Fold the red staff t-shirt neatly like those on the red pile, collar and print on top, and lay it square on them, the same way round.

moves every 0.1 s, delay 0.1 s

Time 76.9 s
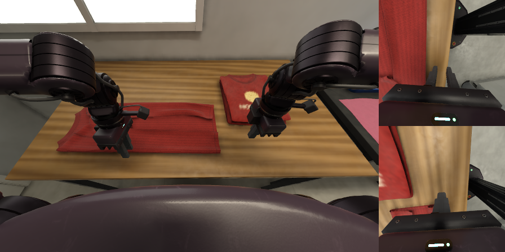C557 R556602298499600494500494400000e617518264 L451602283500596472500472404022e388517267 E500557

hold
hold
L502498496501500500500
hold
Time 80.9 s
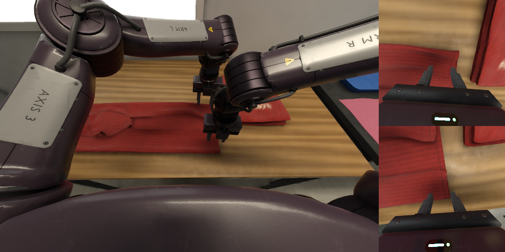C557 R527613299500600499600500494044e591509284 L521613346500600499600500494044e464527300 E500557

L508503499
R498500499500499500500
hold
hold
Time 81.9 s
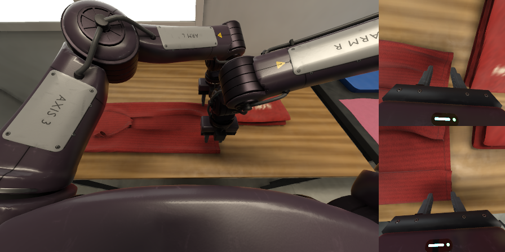C557 R525615300500600500600500501044e590510286 L525615346500600500600500500044e468529299 E500557

hold
R499502499 L498503498
R499506499 L498506499500499500500
R499509499 L498509499
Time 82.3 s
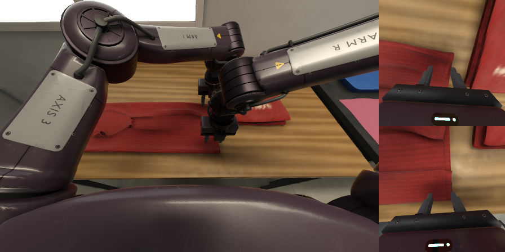C557 R525616300500600500600500501044e589510286 L525616346499600500600501501044e468529300 E500557

R499511499 L499511500
R498512498 L498512500
R498512498 L498512499501500499500
R499510499 L498510499
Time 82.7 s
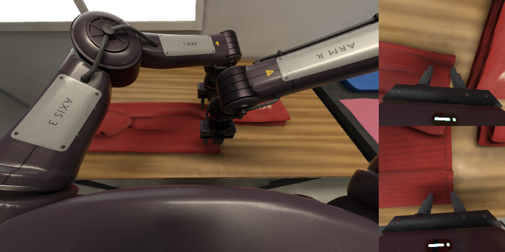C557 R525621299500600500600500501044e588513288 L524621346500600500600500501044e468532300 E500557

R499508499 L498508499
hold
R499501499 L499501499
L499499499
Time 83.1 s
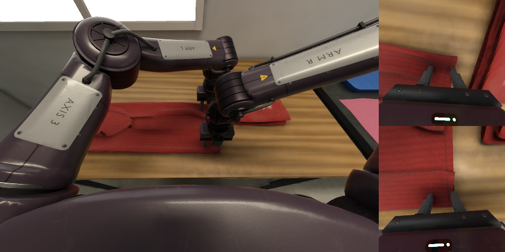C557 R525624299500600500600500501044e587515290 L524624346500600500600500501044e467534301 E500557

hold
R499499499
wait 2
R499502499 L499502499
R499504499 L499506499
L499506498
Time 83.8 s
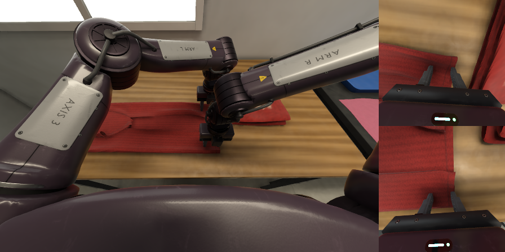C557 R525625299500600500600500501044e587515291 L524625347500600500600500501044e467535301 E500557

L499504498
R499500499 L499503499
R500501499
R500501499
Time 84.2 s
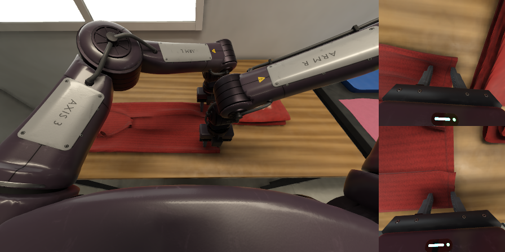C557 R525625299500600500600500501044e587515291 L524626347500600501600500501044e467536302 E500557

R499501499
R499501499
R499501500
L499503498
R499501499
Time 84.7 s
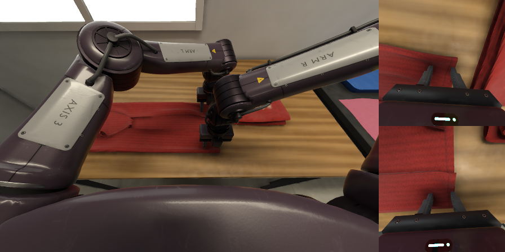C557 R525626299500600500600500501044e587516292 L524626347500600501600500501044e467536302 E500557

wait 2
R499501499500500500490 L499503499499500500490
R499501499500500500490 L499503499499500500490
R500502499500500501490 L499502498500500500490
hold
